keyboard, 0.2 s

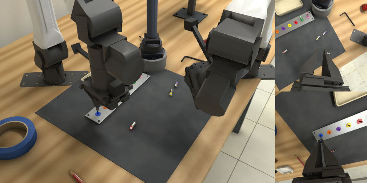R -97 481 496, 1 100 -2, 72 0 70, 7. L 135 430 535, -18 85 50, 96 4 28, 18. Camera 530, 1 67 75, 100 -1 0

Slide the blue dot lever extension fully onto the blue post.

R> f2 x7
